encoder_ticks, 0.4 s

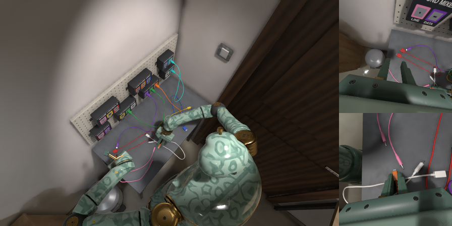R joints 59 30 -89 91 100 -64 -38, 379 -33 815, -17 47 -87, 94 35 0, 12. L joints 95 61 -110 135 72 -90 119, 425 257 992, 49 8 -87, 17 -99 1, 30. Torso joints 378. Base. Camera 103 288 2103, 29 -36 -89, -62 -77 11
2717,2385,1031,3087,3183,1322,1615,12,3134,2745,797,3583,2865,1028,3407,30,378,0,0,2048

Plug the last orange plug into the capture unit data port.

2793,2441,1043,3219,3176,1297,1806,0,3134,2745,797,3584,2866,1027,3407,30,378,0,0,2048
